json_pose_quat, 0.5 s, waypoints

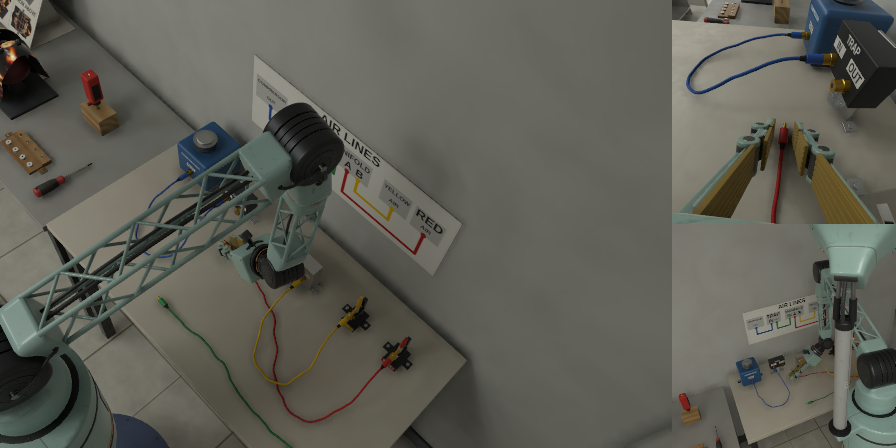R 673 139 853, 12 72 -68, 99 -16 0, 30. Base. Camera 46 -584 2455, 48 29 -83, 68 -72 14
{"arm": {"position": [0.673, 0.139, 0.853], "rotation": [0.258, -0.700, -0.594, -0.302], "gripper": 0.030}, "base": [0.000, 0.000, 0.000]}

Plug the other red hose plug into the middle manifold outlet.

{"arm": {"position": [0.673, 0.139, 0.849], "rotation": [0.254, -0.701, -0.595, -0.301], "gripper": 0.000}}
